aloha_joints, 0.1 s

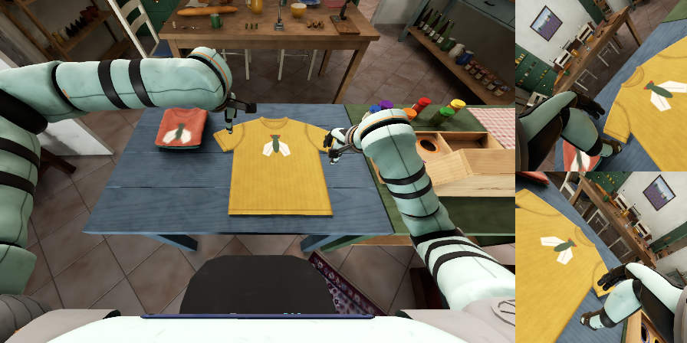R joints 32 37 -12 130 77 -131 86, 466 -210 927, -1 0 -100, 100 3 -1, 51, tips 13 9 105, 18 72 106, 4 73 105. L joints 92 51 -71 114 88 -101 113, 521 80 996, 0 0 -100, -100 4 0, 50, tips 13 -9 105, 18 -71 105, 4 -72 105. Torso joints 227. Base. Head 0 50. Camera 152 8 1336, 52 0 -85, 0 -100 1
[1.605, 0.890, -1.247, 1.984, 1.540, -1.759, 1.977, 0.62, 0.013, -0.009, 0.105, 0.018, -0.071, 0.105, 0.004, -0.072, 0.105, 0.553, 0.651, -0.214, 2.272, 1.344, -2.294, 1.504, 0.64, 0.013, 0.009, 0.105, 0.018, 0.072, 0.106, 0.004, 0.073, 0.105, 0.227, 0.000, 0.000, 0.000, 0.001, 0.872]

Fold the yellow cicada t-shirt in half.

[1.557, 0.848, -1.238, 1.879, 1.456, -1.687, 1.866, 0.43, 0.013, -0.024, 0.103, 0.018, -0.061, 0.105, 0.004, -0.065, 0.104, 0.614, 0.611, -0.234, 2.145, 1.255, -2.197, 1.388, 0.43, 0.014, 0.025, 0.103, 0.018, 0.062, 0.105, 0.004, 0.066, 0.104, 0.227, 0.000, 0.000, 0.000, -0.001, 0.872]
